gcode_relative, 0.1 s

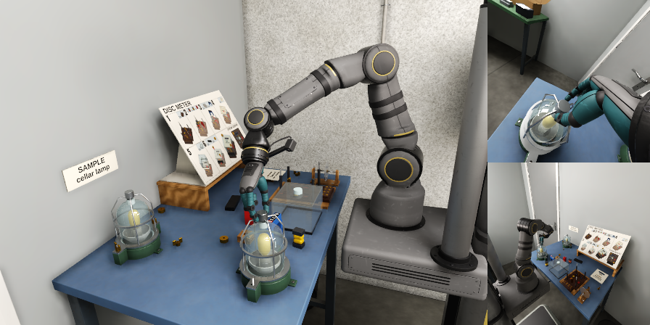R 341 289 176, -27 6 -96, 20 98 1, 18, tips 13 18 105, 13 61 106, 6 37 59. Base. Camera 89 897 532, 40 -85 -33, -91 -40 -6

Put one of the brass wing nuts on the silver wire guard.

G91 G1 X0.0 Y0.0 Z0.0 A0.0 B0.0 C0.0 S18.5
